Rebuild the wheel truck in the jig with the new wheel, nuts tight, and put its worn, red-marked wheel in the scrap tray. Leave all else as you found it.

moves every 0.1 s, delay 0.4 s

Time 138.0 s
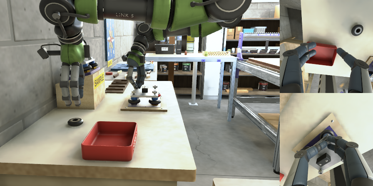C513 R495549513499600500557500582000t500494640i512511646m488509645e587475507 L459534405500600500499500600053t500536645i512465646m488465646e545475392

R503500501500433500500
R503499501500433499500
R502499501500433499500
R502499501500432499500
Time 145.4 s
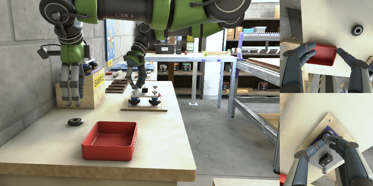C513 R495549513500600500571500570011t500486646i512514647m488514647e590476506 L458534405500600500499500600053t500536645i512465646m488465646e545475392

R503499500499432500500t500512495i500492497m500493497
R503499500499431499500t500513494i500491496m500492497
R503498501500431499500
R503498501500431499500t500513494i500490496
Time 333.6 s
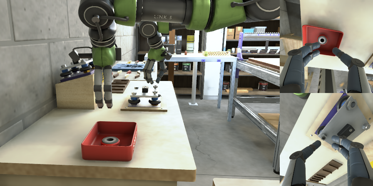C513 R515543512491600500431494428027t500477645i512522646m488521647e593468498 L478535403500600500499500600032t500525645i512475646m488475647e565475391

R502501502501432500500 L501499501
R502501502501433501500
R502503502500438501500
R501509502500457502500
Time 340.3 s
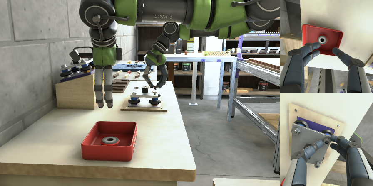C513 R517548512501600500590499543018t500483645i512518647m488517647e616479502 L478535403500600500499500600032t500525645i512475646m488475647e565475391

R502498500500432500500
R503498500500432500500
R503499500500433499500
R503498500500433499500
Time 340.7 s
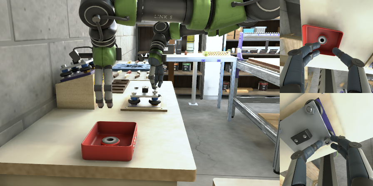C513 R517548512500600501534500594020t500481645i512519647m488518647e605474507 L478535403500600500499500600032t500525645i512475646m488475647e565475391

R503498501500433499500
R503498501500432499500
R503498501500432499500t500499500
R502498501500432500500
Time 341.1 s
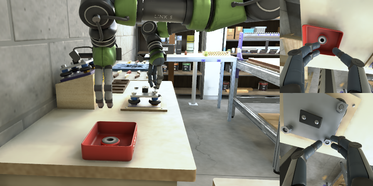C513 R517548512499600501456499590021t500480646i512519647m488519647e591465509 L478535403500600500499500600032t500525645i512475646m488475647e565475391

R502498501500433500500
R502499501500433500500
R502499502501433500500
R502499502501432500500
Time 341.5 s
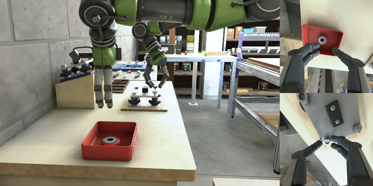C513 R517548512499600500405499532021t500480646i512519647m488519647e580457506 L478535403500600500499500600032t500525645i512475646m488475647e565475391

R501499502501432500500
R501499501501432500500
R501499501501433500500
R501499501501433500500
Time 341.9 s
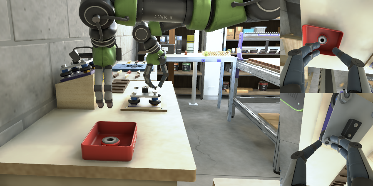C513 R517548512499600499410499456022t500479646i512519647m488519647e583460500 L478535403500600500499500600032t500525645i512475646m488475647e565475391

R501499501501433500500
R501499501501432501500
R501500500501432501500
R500499500500433501500
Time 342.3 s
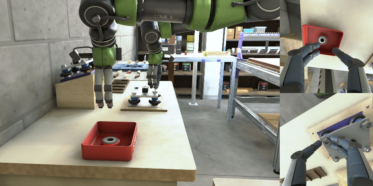C513 R517548513500600499469499405022t500479646i512519647m488519647e595469496 L478535403500600500499500600032t500525645i512475646m488475647e565475391

R500499500500435501500
R500499500500439501500
R500499501500452502500
R499499501500472502500
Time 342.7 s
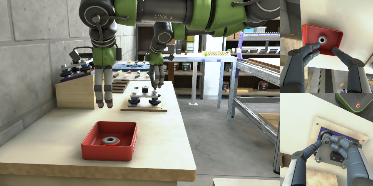C513 R517548513501600500546499411022t500479646i512519647m488519647e610477497 L478535403500600500499500600032t500525645i512475646m488475647e565475391

hold
hold
hold
R502500500500500500500t500502500i500499500m500499500
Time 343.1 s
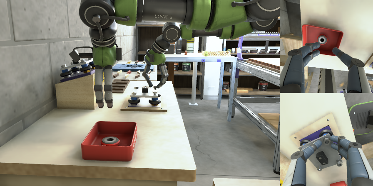C513 R516548512501600500593499463022t500479646i512519647m488519647e618479499 L478535403500600500499500600032t500525645i512475646m488475647e565475391

R502502500500498500500t500506500i500495500m500495500
R502504500500497500500
R502504500t500506500i500495500m500495500
Rt500505500i500495500m500495500
R501500501500501500500t500506498i500496499m500496499
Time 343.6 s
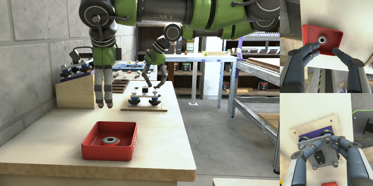C513 R516548512500600500596500472022t500480646i512519647m488519647e619479499 L478535403500600500499500600032t500525645i512475646m488475647e565475391

R501500501500506500500t500511495i500492497m500493497
R502500501500522500500t500515492i500488494m500490495
R502500501500539499500
R503500501500554500500t500515493i500486495m500489496
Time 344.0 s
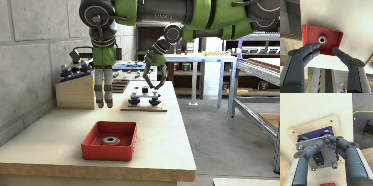C513 R516549512500600500597500475011t500486646i512514647m488514647e619479499 L478535403500600500499500600032t500525645i512475646m488475647e565475391

R503499501500562500500i500487495
R503499501501567500500m500491497
R503499501501568500500i500489496
R503499501501569500500
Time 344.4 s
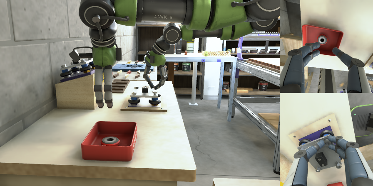C513 R516549512500600500590500456007t500487645i512513646m488511645e617479498 L478535403500600500499500600032t500525645i512475646m488475647e565475391

R503499501501569500500
R503499500501568499500
R503498500500568499500
R502498500500568499500
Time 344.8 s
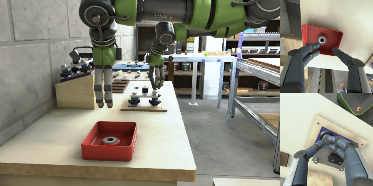C513 R517550513500600499536499407006t500488644i512511646m488511646e608476497 L478535403500600500499500600032t500525645i512475646m488475647e565475391

R502498500500568500500
R502498500500568499500
R502498500500568500500
R502498500500568500500
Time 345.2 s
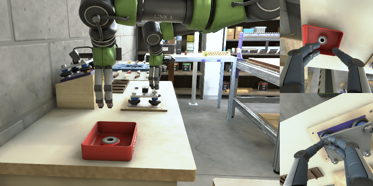C513 R517550513499600500458499409006t500488644i512512646m488511646e593468497 L478535403500600500499500600032t500525645i512475646m488475647e565475391

R502498499500568500500m500490496
R502498499499568500500
R501498499499568500500
R501499500499568501500
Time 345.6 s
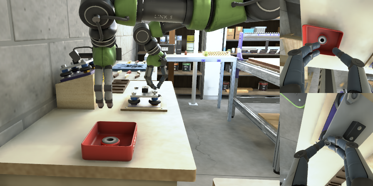C513 R517550512499600500406500466006t500488644i512512646m488511646e580458501 L478535403500600500499500600032t500525645i512475646m488475647e565475391

R501498500499569501500
R501498500499569501500
R500498500499569501500
R500499500499569501500
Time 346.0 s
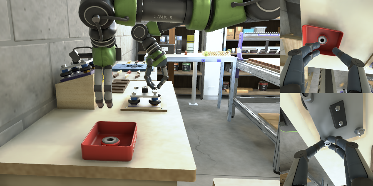C513 R517550512500600501410500543006t500488644i512512646m488511646e579457507 L478535403500600500499500600032t500525645i512475646m488475647e565475391

R500499500500569502500
R500498501500569502500
R500498501500569502500
R500498501500569502500i500488495
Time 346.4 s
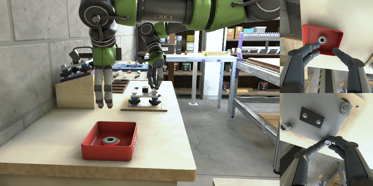C513 R517550511501600501468499595006t500488644i512512646m488511646e591466509 L478535403500600500499500600032t500525645i512475646m488475647e565475391

R500498501500568502500
R501498501500566502500
R501498501500563502500
R501498501501552502500
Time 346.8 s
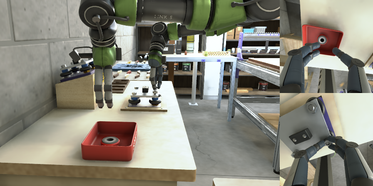C513 R516550512501600501545499589006t500488644i512512646m488511646e606475506 L478535403500600500499500600032t500525645i512475646m488475647e565475391

R500498500501533502500
hold
R501498500501505502500
hold
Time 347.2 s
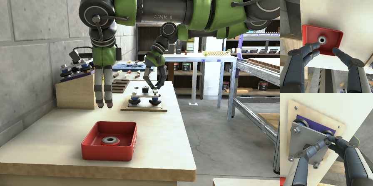C513 R516550512502600500595499532006t500488645i512512646m488511646e616479502 L478535403500600500499500600032t500525645i512475646m488475647e565475391

hold
Rt500511496i500490496m500492497
R501498501500499500500t500504499i500496499m500497499
R501497501500497500500t500499500i500501500m500501500
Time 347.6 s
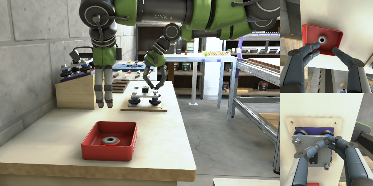C513 R516550512501600499600499504006t500488644i512512646m488511646e618479500 L478535403500600500499500600032t500525645i512475646m488475647e565475391

R501497501500493500500t500498500i500502500m500502500
R501495500500478500500t500497500i500503500m500503500
R502494499500461500500t500497499i500504499m500504499
R502495499500445500500t500495500i500505500m500506500
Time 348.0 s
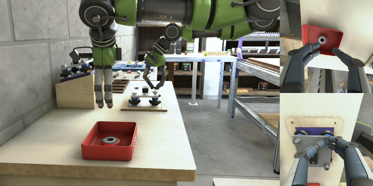C513 R516550512500600500600500504007t500487645i512512646m488511646e619479500 L478535403500600500499500600032t500525645i512475646m488475647e565475391

R502497499500437500500t500496500
R500498499499433501500
R501499499499432501500
R501499500499431501500
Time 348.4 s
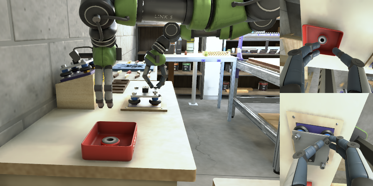C513 R516548512501600500597499524013t500484645i512515646m488514646e617479501 L478535403500600500499500600032t500525645i512475646m488475647e565475391

R502499500499431500500
R502498500499432500500
R503498500500432499500
R503498500500432499500
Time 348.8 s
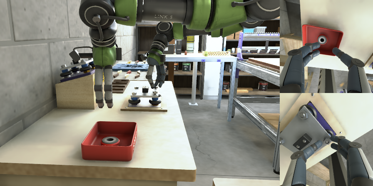C513 R517548512500600501554499584021t500480645i512519646m488519646e609476505 L478535403500600500499500600032t500525645i512475646m488475647e565475391

R503498500500432499500
R503498500500432499500
R503498500500432499500
R503498501500431499500
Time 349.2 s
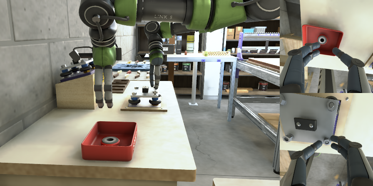C513 R517548512499600501477499597021t500480645i512519647m488519646e594468509 L478535403500600500499500600032t500525645i512475646m488475647e565475391

R502498501500431499500
R502498501500431500500
R502499501500432500500
R502499502500432500500
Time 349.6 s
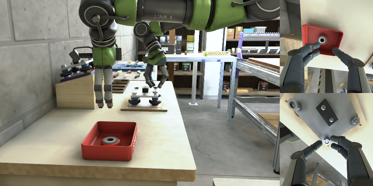C513 R517548512499600500414499552021t500480645i512519647m488519646e582459507 L478535403500600500499500600032t500525645i512475646m488475647e565475391

R502499502501432500500
R501499502501432500500
R502499502501432500500
R501499501501432500500
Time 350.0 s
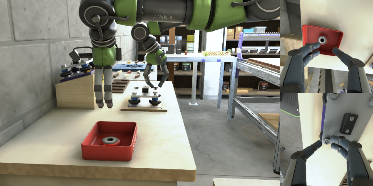C513 R517548512499600500403499474021t500480645i512519647m488519646e581458502 L478535403500600500499500600032t500525645i512475646m488475647e565475391

R501499501501432500500
R500499501501431500500
R501499501501432500500
R501499501501448501500
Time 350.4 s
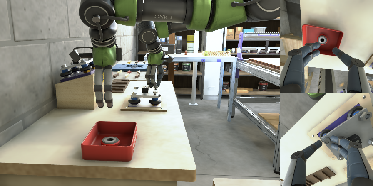C513 R517548513500600499451499413021t500480645i512519647m488519646e592467497 L478535403500600500499500600032t500525645i512475646m488475647e565475391

R501499501501470501500
R501499500500488501500
hold
R501500500
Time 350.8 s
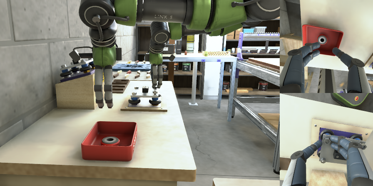C513 R516548513501600500529499404021t500480645i512519647m488519646e606475496 L478535403500600500499500600032t500525645i512475646m488475647e565475391

hold
R501500501500499500500t500504500i500495500m500496500
R502503500500495500500
R501505500500490500500i500495500m500495500
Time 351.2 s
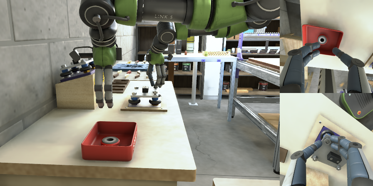C513 R516548513500600500553500415021t500480645i512519647m488519646e611477497 L478535403500600500499500600032t500525645i512475646m488475647e565475391

R502505500499487500500t500504500i500495500m500495500
R501502500499487501500t500504500i500501500m500495500
R501500501500491501500m500499500
R501499501500496500500t500503499i500496499m500497499
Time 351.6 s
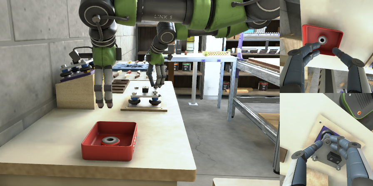C513 R516548513500600500555500416016t500483645i512516647m488517646e611477497 L478535403500600500499500600032t500525645i512475646m488475647e565475391

R501500500500501500500t500508496i500491497m500493497
R501500500500510500500t500509496i500490497m500492497
R502499500500528500500t500509496i500491497m500491497
R502499501500547500500
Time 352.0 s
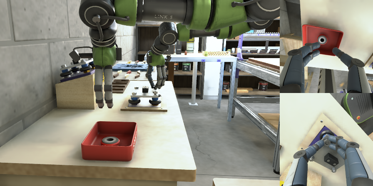C513 R516549513500600500566500425011t500486645i512515647m488513647e613478497 L478535403500600500499500600032t500525645i512475646m488475647e565475391

R502499501500560500500t500509496
R502499501500565500500i500494498
R502499500501565500500t500510496i500493498m500492497
R502499500501565500500t500512495i500491497m500490496
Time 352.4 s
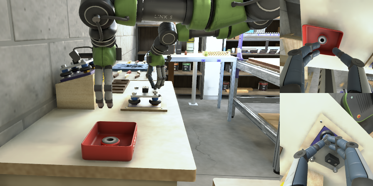C513 R516549513500600500558500418007t500488644i512511646m488512646e612477497 L478535403500600500499500600032t500525645i512475646m488475647e565475391

R502498500500566499500t500513494i500490496m500489496
R502498500500566499500i500490496
R502498500500566499500m500490496
R502498500500566500500
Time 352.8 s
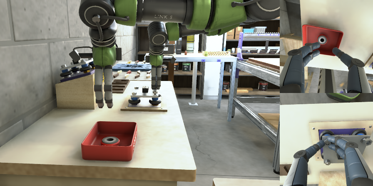C513 R517550513499600499490499401006t500488644i512511646m488512646e599472496 L478535403500600500499500600032t500525645i512475646m488475647e565475391

R502498499499566500500
R502498499499566500500
R501498499499566500500
R501498499499566500500
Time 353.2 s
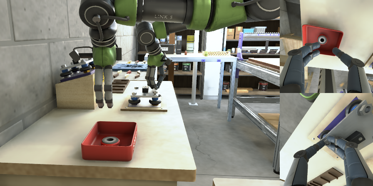C513 R517550512500600500424500435006t500488644i512511646m488511646e585462498 L478535403500600500499500600032t500525645i512475646m488475647e565475391

R501498499499566500500
R501498499499566501500
R500498500499566501500
R500498500499566501500
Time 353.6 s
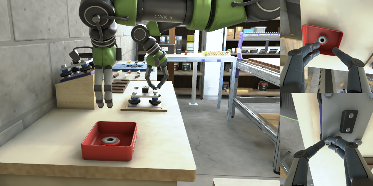C513 R517550512500600501400500506006t500488644i512511646m488511646e578455504 L478535403500600500499500600032t500525645i512475646m488475647e565475391

R500498500499566501500
R500498500499567501500
R500498500499567502500
R500498500499567502500
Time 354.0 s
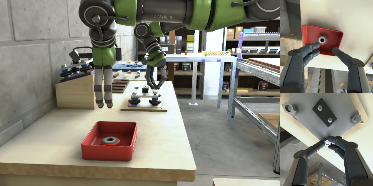C513 R517550511500600501432499574006t500488644i512511646m488511646e584461508 L478535403500600500499500600032t500525645i512475646m488475647e565475391

R500498500499566502500
R500498501499566502500
R500498501500566501500
R500498501500566501500
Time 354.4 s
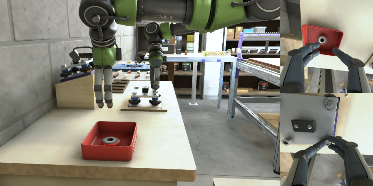C513 R517550512501600501502499600006t500488644i512511646m488511646e598470508 L478535403500600500499500600032t500525645i512475646m488475647e565475391

R500498501500564502500
R500498501500559503500
R500498500501541503500
R500498500501522502500
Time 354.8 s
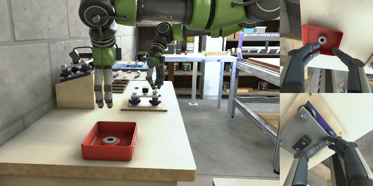C513 R516550512502600500571499570006t500488644i512511646m488511646e611477504 L478535403500600500499500600032t500525645i512475646m488475647e565475391

hold
R501498500500502501500t500511496i500492497m500492497
Rt500508497i500494498m500494498
hold
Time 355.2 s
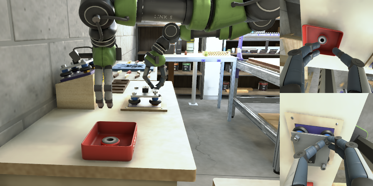C513 R516550512501600499599499510006t500488644i512510646m488511646e618479501 L478535403500600500499500600032t500525645i512475646m488475647e565475391

Rm500494497
Rt500505499i500497499m500497499
Rt500501500i500499500m500499500
R501498501500498500500t500499500i500501500m500501500
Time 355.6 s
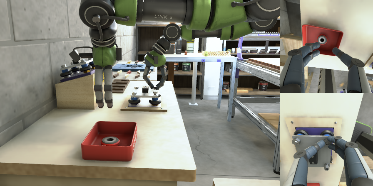C513 R516550512500600500600500503006t500487644i512511646m488511646e618479500 L478535403500600500499500600032t500525645i512475646m488475647e565475391

R501498500500497500500t500497500i500503500m500502500
R501496500500486500500t500496499i500504499m500504499
R502495500500469500500t500495500i500506500m500506500
R502494500500452500500i500506500m500506500
R502496499500441500500i500504500
R501498499500435501500m500502500
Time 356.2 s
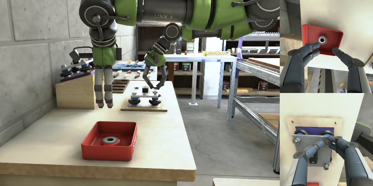C513 R516549512500600500600500506011t500485645i512513647m488513647e618479500 L478535403500600500499500600032t500525645i512475646m488475647e565475391

R500498499499432501500
R501499499499431501500
R502498500499431500500t500499500m500499500
R502499500499432500500
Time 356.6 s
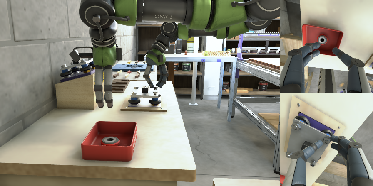C513 R517548512501600501583499556021t500481645i512519646m488519647e615478502 L478535403500600500499500600032t500525645i512475646m488475647e565475391

R502498500500432500500
R503499500500432500500
R503498500500432499500
R503498500500432499500
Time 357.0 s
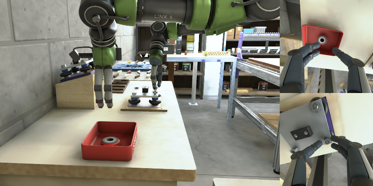C513 R517548512500600501517500599022t500480645i512519646m488519647e604473507 L478535403500600500499500600032t500525645i512475646m488475647e565475391

R503498500500432499500
R503498501500431499500
R503498501500431499500
R502498501500432500500
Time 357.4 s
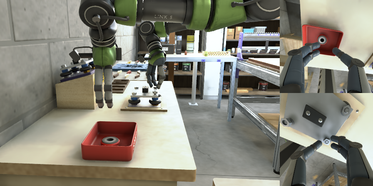C513 R517548512499600500441499581022t500480645i512519646m488519646e589464509 L478535403500600500499500600032t500525645i512475646m488475647e565475391

R502499501500432500500
R502499501501432500500
R502499502501431500500
R502499502501432500500
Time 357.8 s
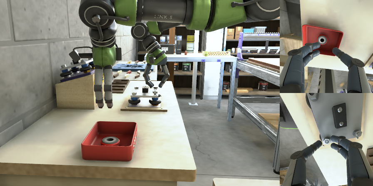C513 R517548512500600500401500514022t500480645i512519646m488519646e579457505 L478535403500600500499500600032t500525645i512475646m488475647e565475391

R501499502501432500500
R501499501501432500500
R501499501501431500500
R501499501501431500500
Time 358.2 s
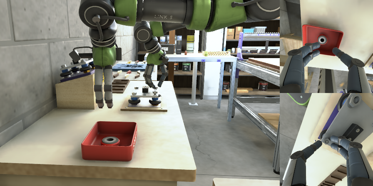C513 R517548512499600499421499439022t500480645i512519646m488519646e584461499 L478535403500600500499500600032t500525645i512475646m488475647e565475391

R501499501501432500500
R501499501501439501500
R501499501500459501500
R501499501500479501500
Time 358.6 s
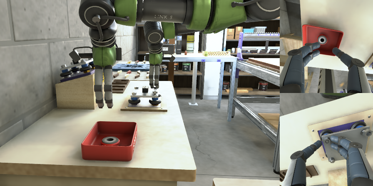C513 R517548513500600499489499401022t500480645i512519646m488519646e597471496 L478535403500600500499500600032t500525645i512475646m488475647e565475391

hold
hold
hold
R501502500500498500500t500501500i500499500m500499500
